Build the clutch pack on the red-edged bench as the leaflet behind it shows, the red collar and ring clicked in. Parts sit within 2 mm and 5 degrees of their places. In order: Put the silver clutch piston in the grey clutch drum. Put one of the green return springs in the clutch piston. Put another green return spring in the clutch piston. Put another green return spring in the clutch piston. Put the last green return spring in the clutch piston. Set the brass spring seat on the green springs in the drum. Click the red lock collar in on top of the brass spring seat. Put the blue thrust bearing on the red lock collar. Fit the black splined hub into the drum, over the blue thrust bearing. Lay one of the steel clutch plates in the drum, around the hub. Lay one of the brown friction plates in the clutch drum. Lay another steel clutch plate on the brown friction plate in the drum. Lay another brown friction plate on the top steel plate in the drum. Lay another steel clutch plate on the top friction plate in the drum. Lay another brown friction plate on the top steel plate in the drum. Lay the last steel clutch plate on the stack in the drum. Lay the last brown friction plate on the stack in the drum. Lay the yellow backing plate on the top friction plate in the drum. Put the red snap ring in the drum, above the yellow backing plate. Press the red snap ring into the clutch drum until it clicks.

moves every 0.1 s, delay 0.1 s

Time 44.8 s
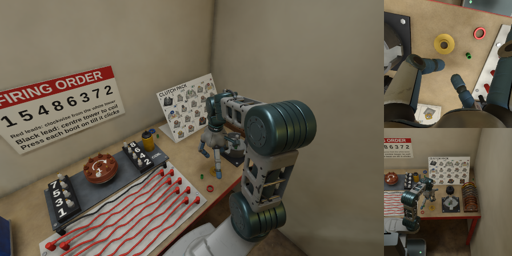C540 R521646376501600502401501490023t500479658i624500638m500521657r376500639e539552313

R473527478498495501500
R483527486498497500500
R492522494499498500500
R498513499
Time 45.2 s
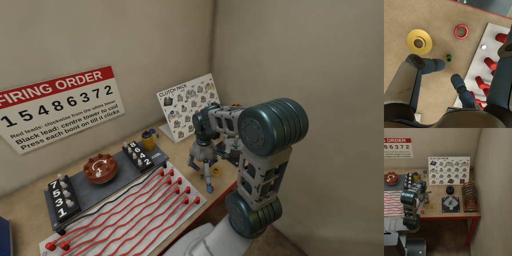C540 R511657368501600500401501484023t500479658i624500638m500521657r376500639e537552313

hold
R500500500
hold
R500501500
R501509500
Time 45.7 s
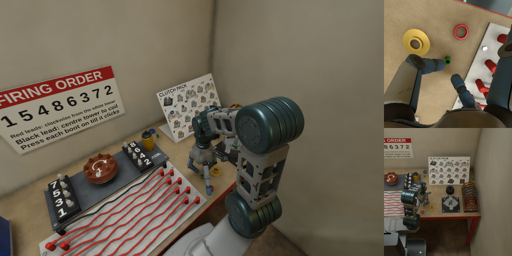C540 R511659368500600500401500483023t500479658i624500638m500521657r376500639e536552315

R502518500
R502522500
R500521500
R500516500501500500500
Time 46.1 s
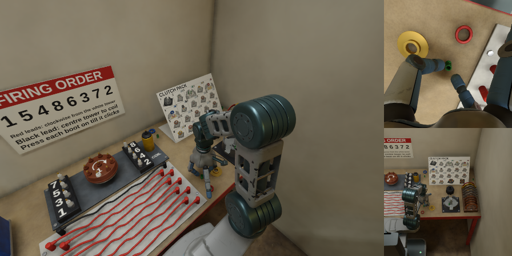C540 R511667368500600499401500483023t500479658i624500638m500521657r376500639e534553319

R500512500
R500506500
R500502500
hold
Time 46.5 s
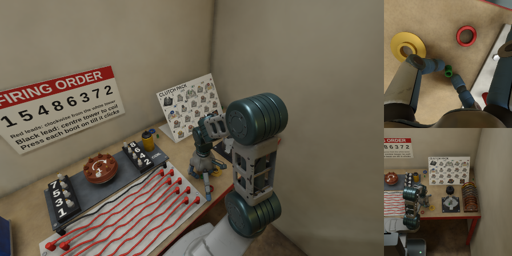C540 R511671368500600500401501483023t500479658i624500638m500521657r376500639e532554322

Rt500505500m500495500
hold
Rt500505500m500495500
Rt500502499m500498499
Rt500502499i498500502m500497499r501500501
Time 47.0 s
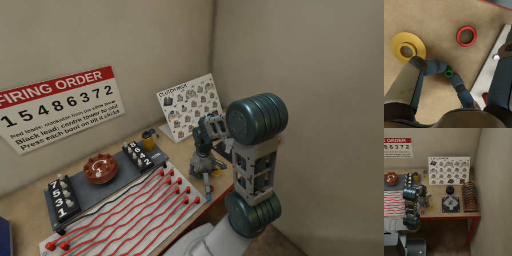C540 R511671368500600500401501483014t500483658i624500638m500517658r376500639e532554322

Rt500502499i499500500r500500499
Ri498500502m500497499r502500501
Ri498500502r503500502
Ri497500502r504500503
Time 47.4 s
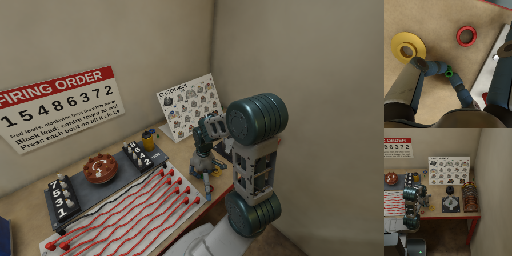C540 R511671368500600500401501483011t500485657i623500639m500515657r377500639e532554322

Ri498500502r502500502
Ri498500502
R500498500i496500503r501500501
R501489502i498500502r503500502
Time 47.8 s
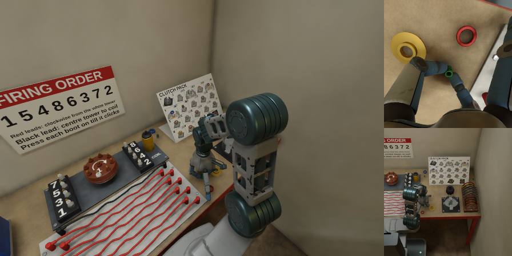C540 R511671368500600500401501483011t500485657i620500642m500515657r380500641e532554322

R503479506r503500503
R509471515500502500500i498500501
R514466523500503500500i500500499r502500502
R518466531500503500500
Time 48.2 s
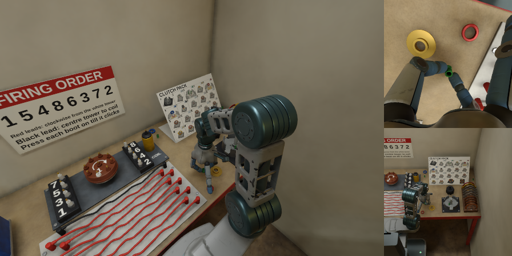C540 R514661372500600501401500485011t500485657i617500644m500515657r383500644e535553319

R521468535500503500500i499500501
R523471537500504500500
R525474539500504500500
R526478540500504499500e504507524
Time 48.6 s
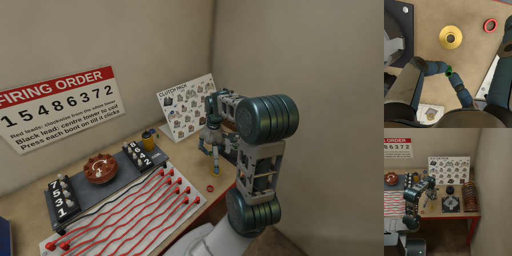C540 R523648387500600500401500490011t500485657i617500644m500515657r384500645e537553321

R528482541500505499500
R531486540500505500500
R532490540501505500500
R535497538501505499500
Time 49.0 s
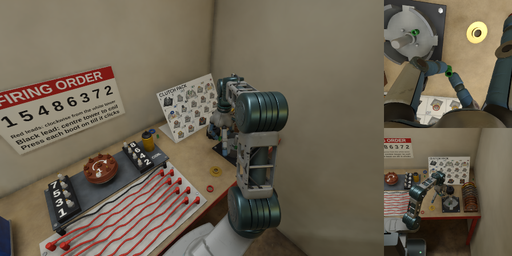C540 R536641404500600500400500497011t500485657i616500645m500515657r384500645e539557332

R538503534501506499500
R540512529501506500500
R539519522501506500500
R531526512501505499500
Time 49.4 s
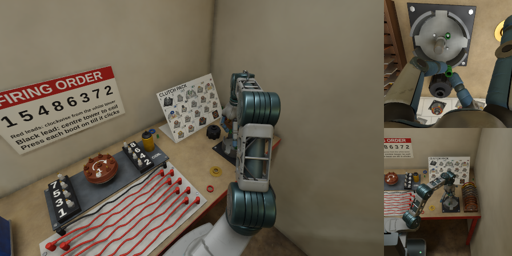C540 R553643417500600500400500505011t500485657i616500645m500515657r384500645e543564345

R520530504501504499500
R510528500
R503523500
R500513500
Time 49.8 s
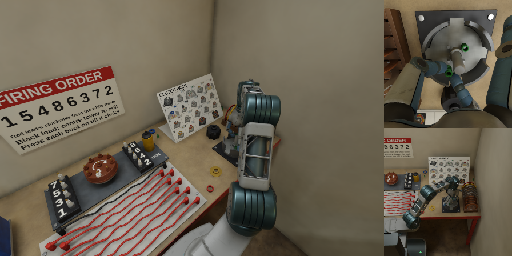C540 R560655419500600500400500510011t500485657i616500645m500515657r384500645e547569350

hold
hold
hold
R500502500498500500500
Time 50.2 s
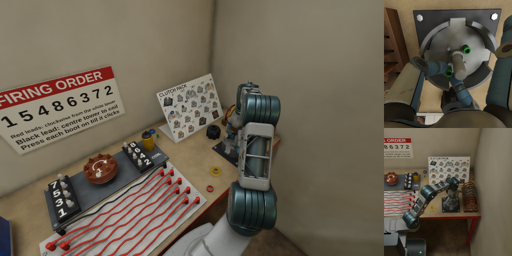C540 R560657419501600501400501510011t500485657i616500645m500515657r384500645e547569351

R500505500497500501500
R500508501497500501500
R500510501
R500511500
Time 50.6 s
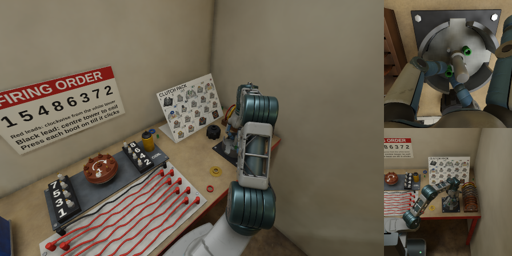C540 R560659419500600497400500509011t500485657i616500645m500515657r384500645e547571353

R500510499e503506501
R500506500
hold
hold
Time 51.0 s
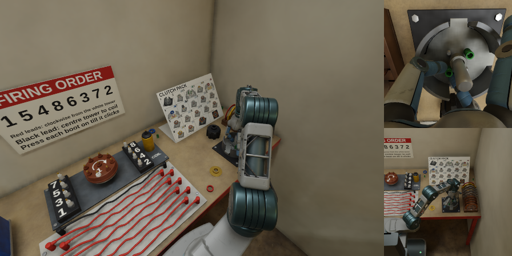C540 R560662419500600497400500510011t500485657i616500645m500515657r384500645e548573354

hold
Rm500499500
Rt500501500
Rt500499500m500501500
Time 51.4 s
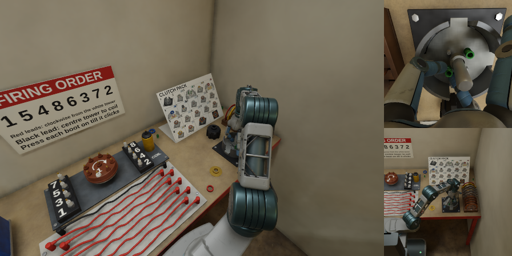C540 R560662419500600497400500510011t500485657i616500645m500515657r384500645e548573354

Rt500497500m500503500
Rt500497500
hold
R500498500t500498500i504500497m500502500r496500497
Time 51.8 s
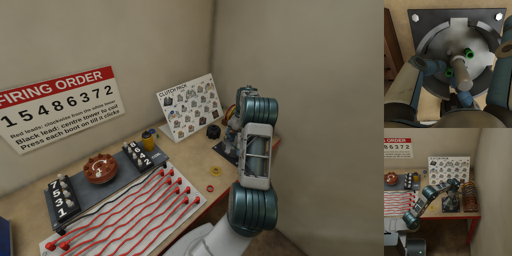C540 R560662419500600497400500510016t500482657i616500645m500518657r384500645e548573354

R500488500i506500495r494500495
R499475500500499500500t500497500i506500494m500503500r494500495
R497462499i505500496r495500496
R493456498501498500500i503500497r497500497
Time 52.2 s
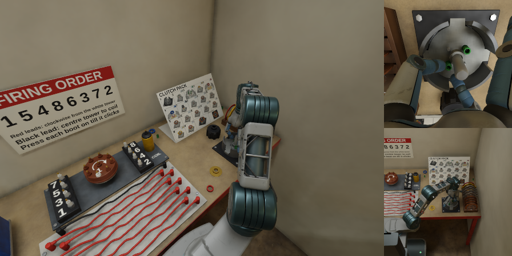C540 R560655419500600497400500509021t500480657i621500641m500520657r379500641e548571353

R479462495503495501500i502500498
R464474491505492501500r499500499
R453487489506491501500
R449495488506491502500
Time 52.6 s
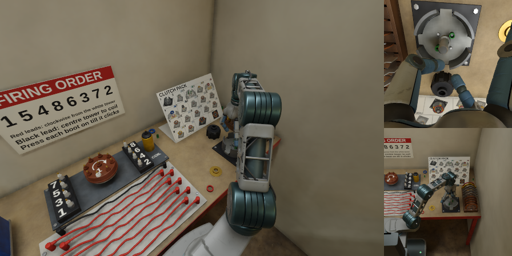C540 R549641417499600503400499500023t500479657i624500639m500521657r376500638e544564346

R448500489506490502500
R449502489506490502500
R449503489506490502500
R448504489506491502500
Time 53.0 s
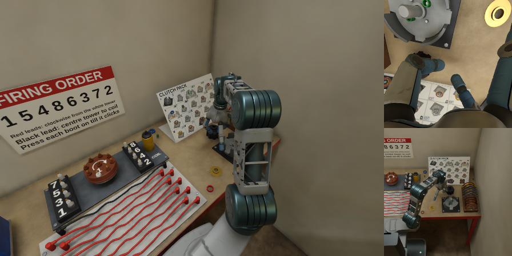C540 R527641413496599512401498486023t500479657i624500638m500521657r376500638e537558336

R448505490506491502500e490496488
R449506490506490501500
R450507491506490501500
R448508492507490502500
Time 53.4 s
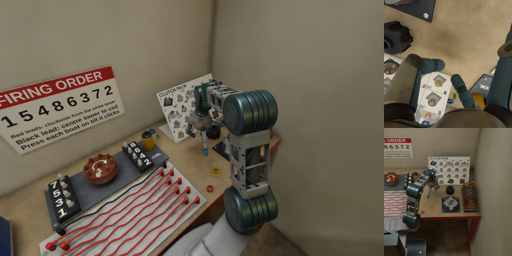C540 R505644409492598520404498472023t500479657i624500638m500521657r376500638e531556331

R448509495507491502500
R450510498506491502500
R456512504505491501500
R464513510505493501500
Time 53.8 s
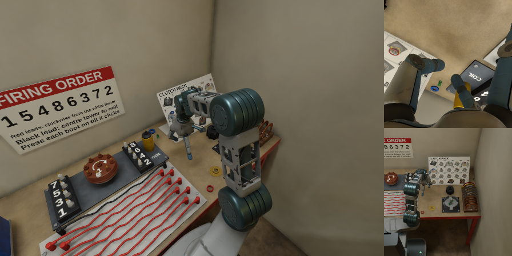C540 R483648408487595528409499459023t500479657i624500638m500521657r376500638e524556331

R475513514503496501500
R482512516
R486511516
R489510514
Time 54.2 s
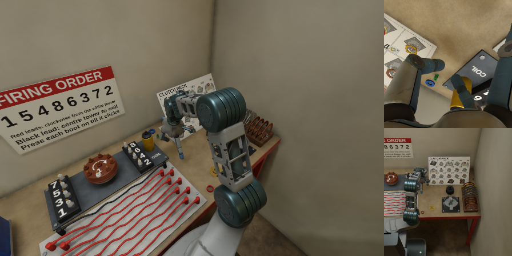C540 R473653414485594530411500454023t500479657i624500638m500521657r376500638e517559338

R494506508
hold
R500499500
hold
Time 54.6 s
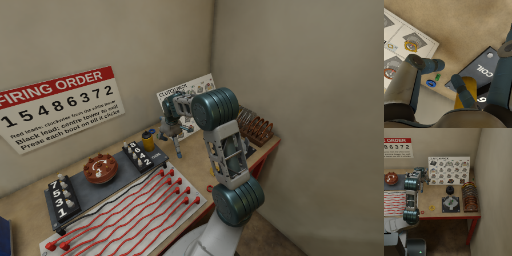C540 R471656417485594530411500454023t500479657i624500638m500521657r376500638e514561342

R500500500
R504500503
R508500506
R509500507
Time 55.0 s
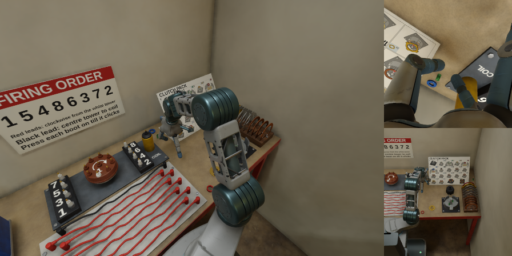C540 R472655418485594530411500455023t500479657i624500638m500521657r376500638e514561343

R509500507
R509499507
R510499508
R509500508
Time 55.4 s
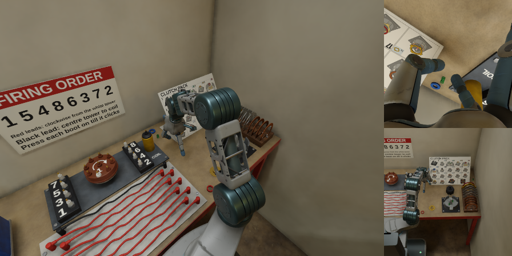C540 R476655421485594530411500454023t500479657i624500638m500521657r376500638e515562344

R508500507
R505500504
hold
Rr499500499
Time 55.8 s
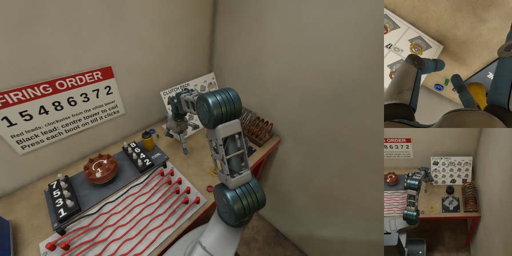C540 R478655423485594530411500454023t500479657i624500638m500521657r376500638e516562345

hold
R500499499
R502495491r499500499
R504489484
R505478484500500501500r501500500
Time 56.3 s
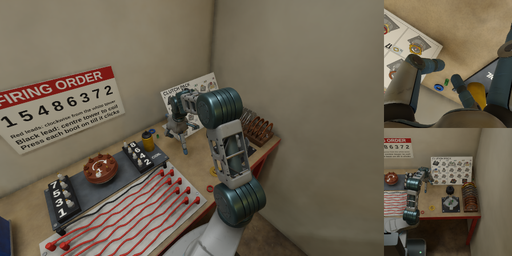C540 R479655422485594530411500454023t500479657i624500638m500521657r376500638e517561343

R502470491498500502500r501500500e512494486
R486471506496501503500
R468478521495502503500
R456491530493504501500r501500501
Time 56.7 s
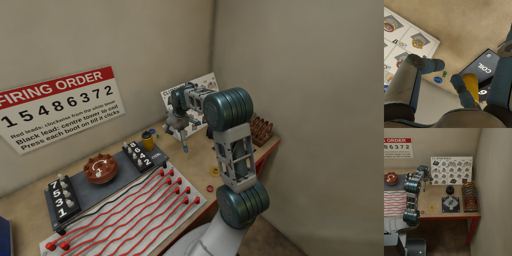C540 R477644419482594529411497455023t500479657i624500638m500521657r377500638e519559340

R454502531492507500500r501500502
R457513530491510499500
R462522529490511498500r499500500
R469529526489512498500
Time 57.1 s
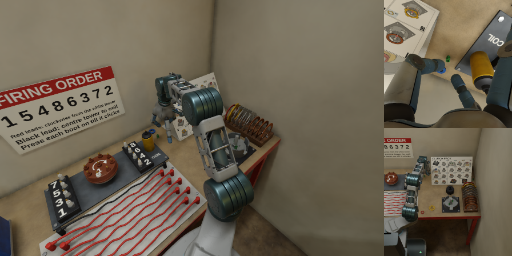C540 R460644431484597519407491465023t500479657i624500638m500521657r377500639e504568357

R478531521490512497500
R488528514494508498500
R494522507497504499500
R499511503
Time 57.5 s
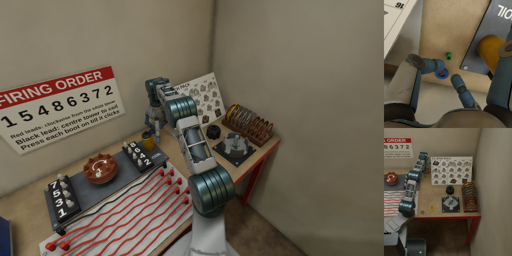C540 R450656439490599506402491481023t500479657i624500638m500521657r376500638e490584371

hold
hold
hold
R500500500
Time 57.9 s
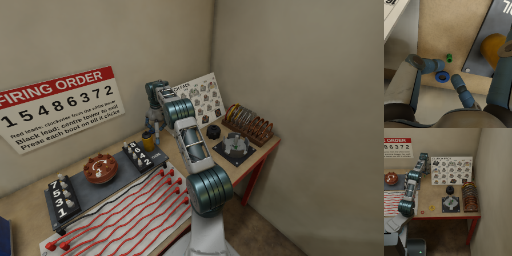C540 R450659440490599505402491482023t500479657i624500638m500521657r376500638e488586373

hold
R500505499
R500514498
R499521497
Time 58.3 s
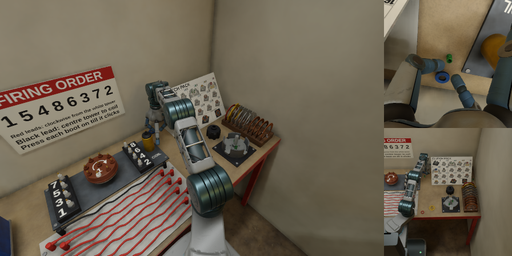C540 R450661440490599505402491482023t500479657i624500638m500521657r376500638e488586373

R498523499
R499520500e500509502
R500515500e501508502
R500509500
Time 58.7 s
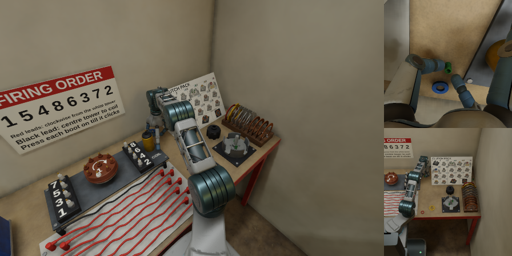C540 R449670440490599505402491482023t500479657i624500638m500521657r376500638e488589373

hold
hold
R500500500t500504500m500495500
hold
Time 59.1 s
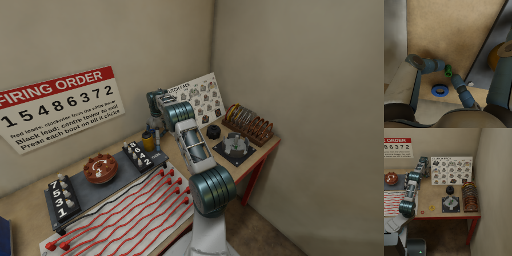C540 R449671440490599505402491482023t500479657i624500638m500521657r376500638e488590374

Rt500504500
Rt500504500m500496500
Rt500501500m500497499
Rt500501500i498500502m500497499r502500502
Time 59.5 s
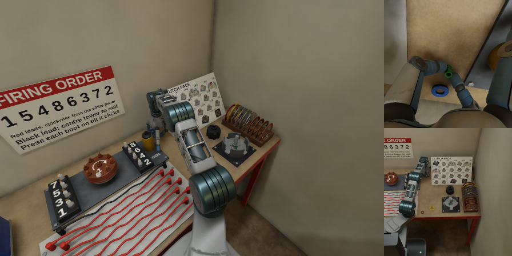C540 R449671440490599505402491482013t500484657i624500638m500516657r376500638e488590374

Ri500500499r500500499
Rt500502499i499500501m500498499r501500501
Ri498500502r502500502
hold
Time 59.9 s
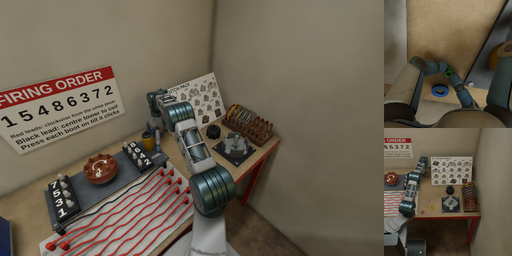C540 R449671440490599505402491482011t500484657i623500639m500515657r377500639e488590374

Ri497500502m500498499r503500502
Ri498500502r502500502
hold
R500497500i496500503r504500503
R501487500i498500501r502500501
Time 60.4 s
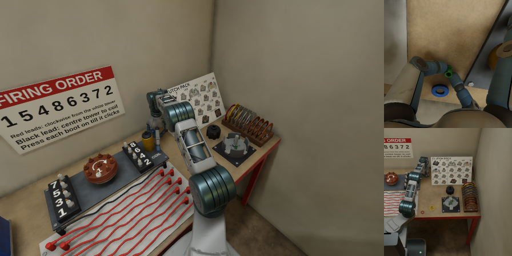C540 R449671440490599505402491482011t500484657i620500642m500514657r380500642e488590374

R502474499
R504462496500497500500i498500501r502500501
R507456492500492499500
R515456486500487499500
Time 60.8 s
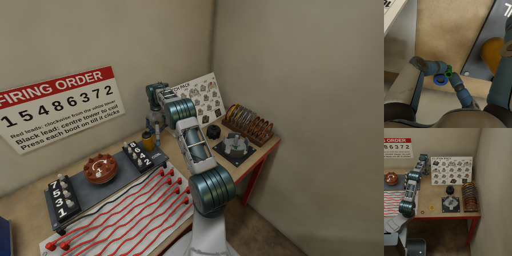C540 R450659438490599506403491479011t500484657i617500644m500514657r383500644e489586372

R524459480500483500500
R535464477499481500500
R542470477499480499500
R547478479499480499500e539484483
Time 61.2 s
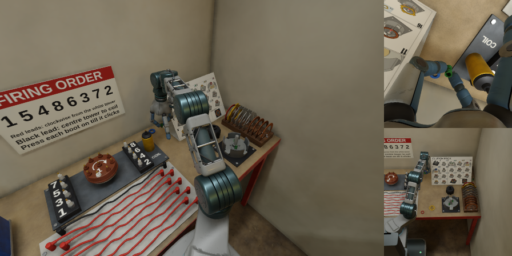C540 R461642430490599503411492456011t500484657i616500644m500514657r384500644e498574365

R551484481499480500500
R555490484499481500500
R555495486499481499500
R556498488499482499500
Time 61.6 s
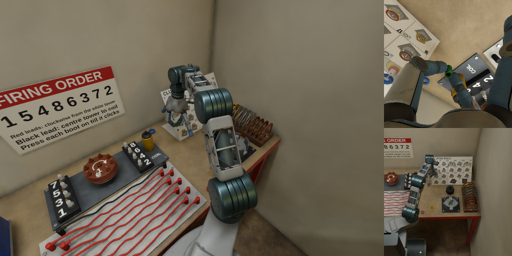C540 R483636422490599500427493432011t500484657i616500644m500514657r384500644e515568357

R557500490499482500500
R557504492500482500500
R556506493500483499500
R556507494500484499500
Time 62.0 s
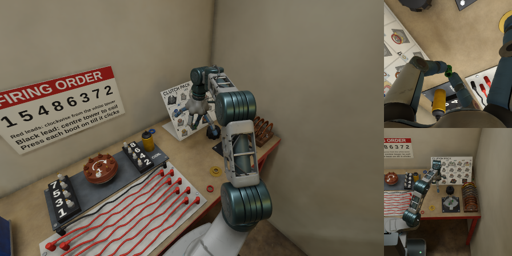C540 R507637418491600498448493415011t500484657i616500644m500514657r384500644e529567352

R555509495499484500500
R555511496499484500500
R555513496500485499500
R555515496501485499500
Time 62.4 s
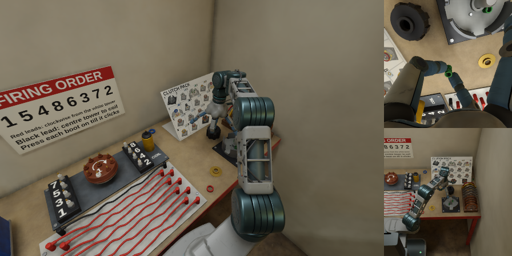C540 R531641415492600495469493405011t500484657i616500644m500514657r384500644e542570349

R552517496500486499500
R542522498500488500500e524526498
R530527499500490500500e520534498
R517528498e514535499
